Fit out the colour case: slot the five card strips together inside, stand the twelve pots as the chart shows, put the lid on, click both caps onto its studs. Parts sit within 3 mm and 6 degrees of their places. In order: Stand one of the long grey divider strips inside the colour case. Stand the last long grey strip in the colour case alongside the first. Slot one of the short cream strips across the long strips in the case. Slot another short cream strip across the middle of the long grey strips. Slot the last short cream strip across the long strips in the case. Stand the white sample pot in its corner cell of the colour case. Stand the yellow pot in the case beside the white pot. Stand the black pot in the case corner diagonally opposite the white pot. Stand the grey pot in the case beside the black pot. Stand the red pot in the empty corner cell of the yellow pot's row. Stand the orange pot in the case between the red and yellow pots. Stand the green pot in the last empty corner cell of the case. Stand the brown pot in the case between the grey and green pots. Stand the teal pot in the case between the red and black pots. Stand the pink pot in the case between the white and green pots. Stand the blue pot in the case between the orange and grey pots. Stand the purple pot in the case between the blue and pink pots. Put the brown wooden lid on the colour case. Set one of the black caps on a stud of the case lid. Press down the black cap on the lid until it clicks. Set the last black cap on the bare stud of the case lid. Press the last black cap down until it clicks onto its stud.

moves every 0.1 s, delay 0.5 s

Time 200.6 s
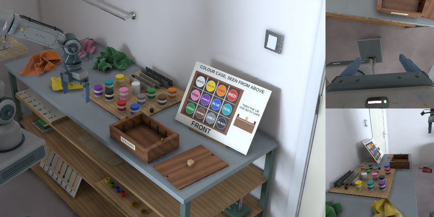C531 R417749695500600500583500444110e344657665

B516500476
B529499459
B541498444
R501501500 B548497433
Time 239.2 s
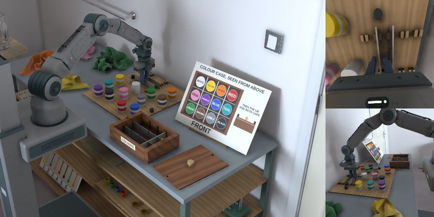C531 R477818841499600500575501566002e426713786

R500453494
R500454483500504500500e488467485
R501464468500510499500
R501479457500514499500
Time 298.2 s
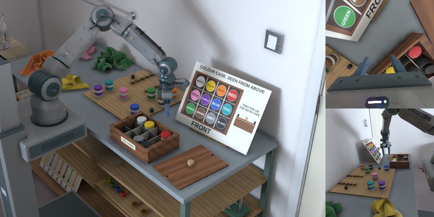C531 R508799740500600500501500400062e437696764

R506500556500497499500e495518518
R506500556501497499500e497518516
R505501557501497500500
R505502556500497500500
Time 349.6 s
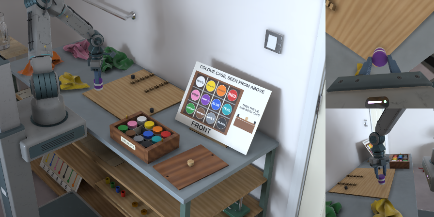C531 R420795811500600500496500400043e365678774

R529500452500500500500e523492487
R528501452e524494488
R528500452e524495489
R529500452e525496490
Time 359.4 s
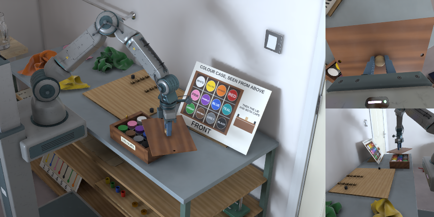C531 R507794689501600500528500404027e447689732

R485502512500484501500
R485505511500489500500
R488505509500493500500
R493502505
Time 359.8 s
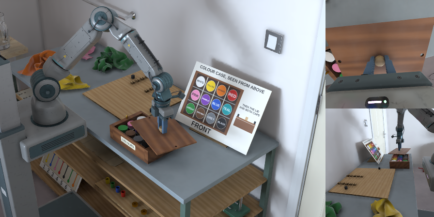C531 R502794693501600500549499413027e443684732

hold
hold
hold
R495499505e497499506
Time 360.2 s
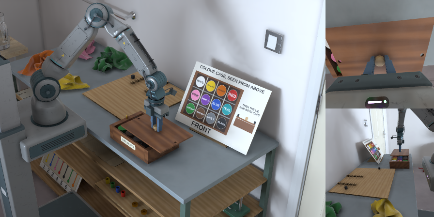C531 R496796698501600500567499425027e438680732

R490500511
R483501519
R480500522
R480501521501500501500
R483501518
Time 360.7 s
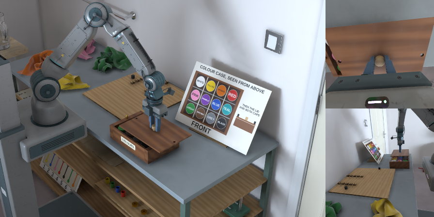C531 R495796698501600500568499426027e437680732

R489501513
R493501508
R495502505
R496504503
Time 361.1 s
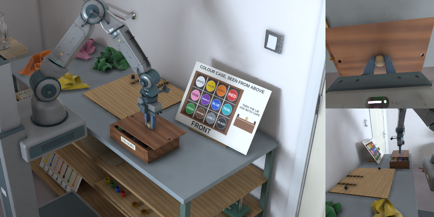C531 R488797706501600500568499426027e431676736

R498505502
R500506501
R501507500
R500508500
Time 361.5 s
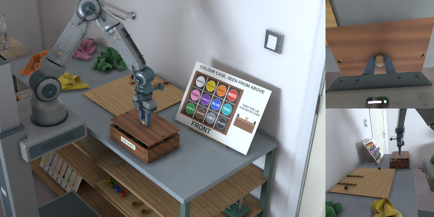C531 R483797711500600501568500426027e429675737

R500509500
R500508500
R500505500
hold
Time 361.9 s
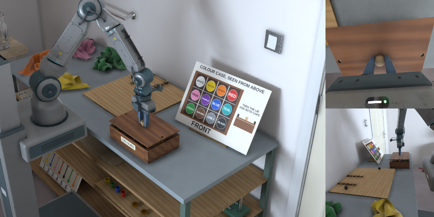C531 R482800712500600501567501426027e430675738

hold
hold
R500500500500500500513
hold
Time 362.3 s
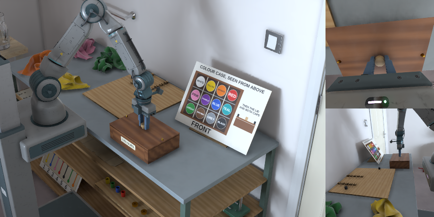C531 R482804712500600501567501426027e433677738

hold
hold
R500498500
R500487501
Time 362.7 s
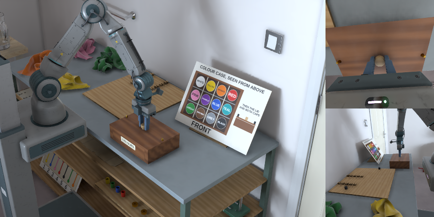C531 R482804712500600501567500426040e433677738

R500477506
R502480524e483493515
R505489543500500500496
R506496553
R505498554
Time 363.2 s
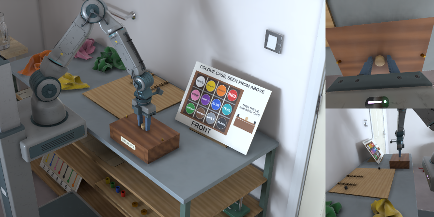C531 R482802712500600501567500426040e431676738

R505499553
R506500554
R506501554500500500500
R506501554e493512528
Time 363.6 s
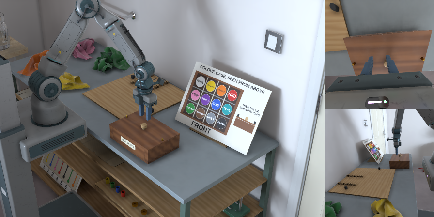C531 R484796727500600501567500426036e425675745

R506502554500500500500
R505506551
R504519541500500500500
R504531529
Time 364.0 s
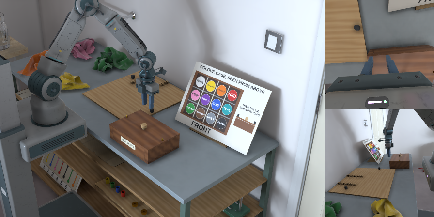C531 R486796750500600500567500426036e421678756

R502534515
R501528504
R500515499
R500505499
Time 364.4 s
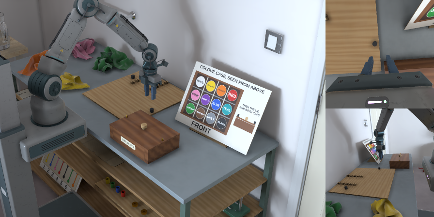C531 R488800771500600500567500426036e421685767

hold
hold
R501511500
R502522500
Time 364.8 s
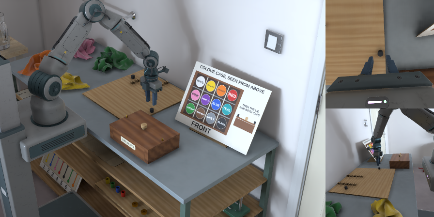C531 R489811775500600500567500426036e425691771

R501524500e510515507
R501518499
R500510500
hold
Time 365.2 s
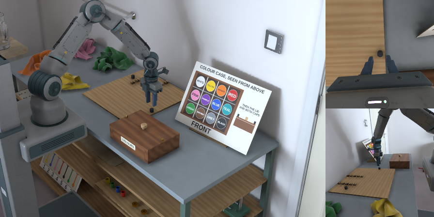C531 R489812775500600500567500426036e425691771

R500500500
R499499500500500500464
R500500500
hold
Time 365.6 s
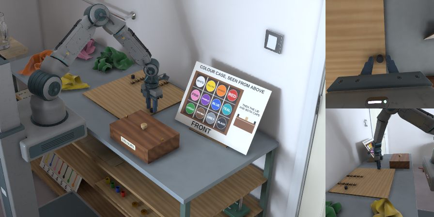C531 R489821775500600500567500426036e429697773

R500500500
R500498500
R500487500
R500473499
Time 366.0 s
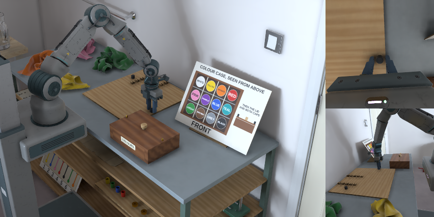C531 R489821775500600500567500426019e430697773

R498460497
R495452492
R488453484
R483459475e474469480
R477470467e476472478
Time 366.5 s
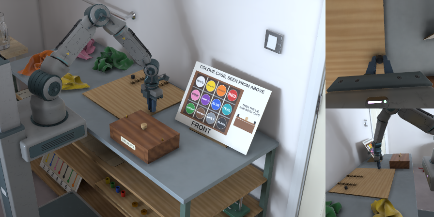C531 R489817775500600500567500426019e427694772

R473481460e480474475
R470491457e484477473
R470497455e487481474
R470500456
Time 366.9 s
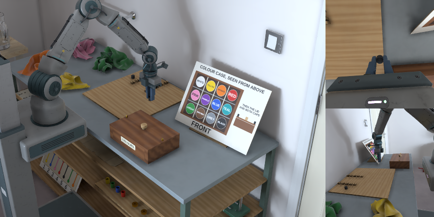C531 R486798770500600500567500426019e417681764

R472501458
R477502467
R484503477
R492503488
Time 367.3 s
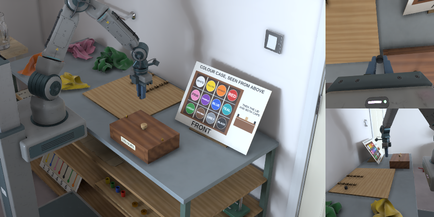C531 R474791753500600500567500426019e410670753

hold
hold
hold
R499506499
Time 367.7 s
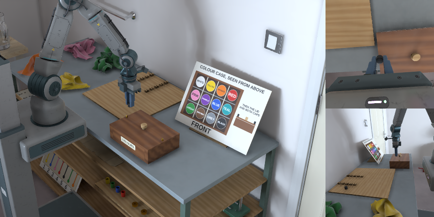C531 R464791738500600500567500426019e407666745

R497513498
R498516499
R499515499
R499512500
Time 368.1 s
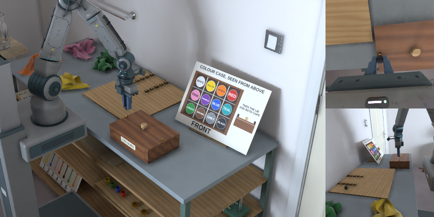C531 R462792735500600500567500426019e407666744

R499509500
R500507500
R500506500
R500506500
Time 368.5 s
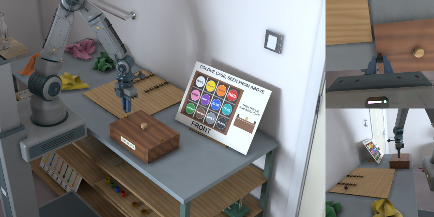C531 R462797735500600500567500426019e411668745

R500506500
hold
hold
R499500500
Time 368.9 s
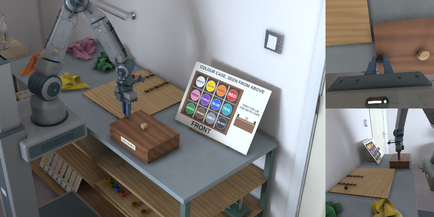C531 R461801735500600500567500426019e414669746

hold
R500500500500500500510
R500500500500500500508
hold
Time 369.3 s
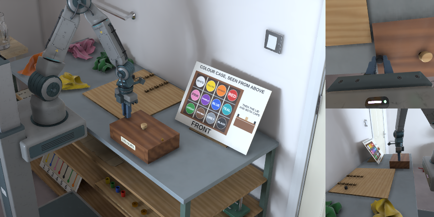C531 R462803735500600500567500426019e416670746

hold
R500499500
R500492500
R500485500
R500487500
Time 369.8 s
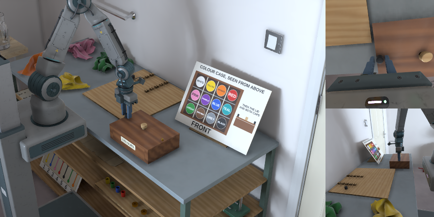C531 R461803735500600500567500426028e416670746

R500494500
hold
hold
R500500500500500500474
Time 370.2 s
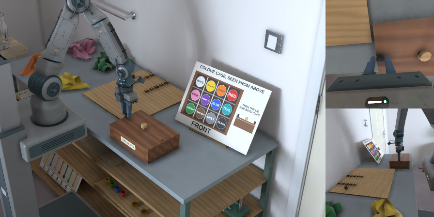C531 R461800735500600500567500426027e413668745

hold
hold
hold
hold
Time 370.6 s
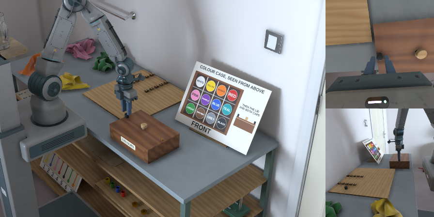C531 R461799735500600500567500426027e412668745

R500503500
R500506500
R500508500e506505505
R500508500e506505505
R500509500
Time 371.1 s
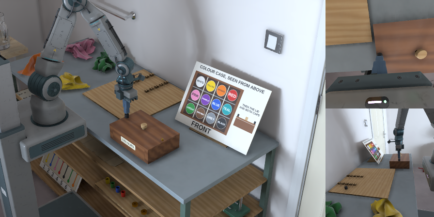C531 R462799735500600500567500426000e412668745

R500511500
hold
hold
R500499503
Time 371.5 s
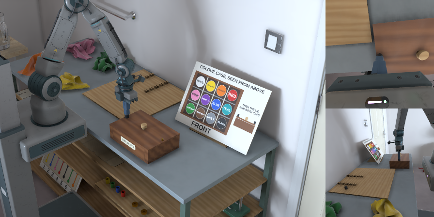C531 R462801735500600500567500426000e413669746

R500488510
R500485528
R499489545500500500536
R500496556
R500499557
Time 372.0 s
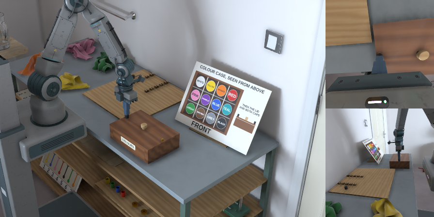C531 R462801735501600500567500426000e414669746

R499499556e489510528
R500500556e489512528
R500500557e490513527
R500500557
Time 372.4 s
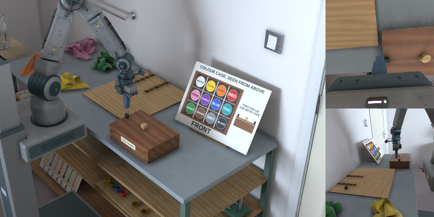C531 R461796749500600500567500426015e406669752

R500500556
R500500556
R500500556
R500500556
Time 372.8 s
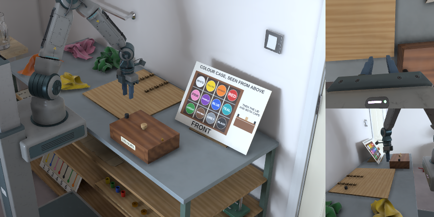C531 R461796770500600500567500426036e402672761

R500500556
R500500557e496524525
R500500557e497526525
R500500556e500527524
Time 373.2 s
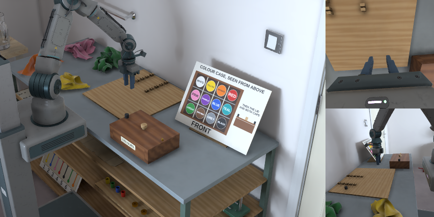C531 R461796794500600500567500426036e399678772

R500500556
R500501556
R500502556
R501505554
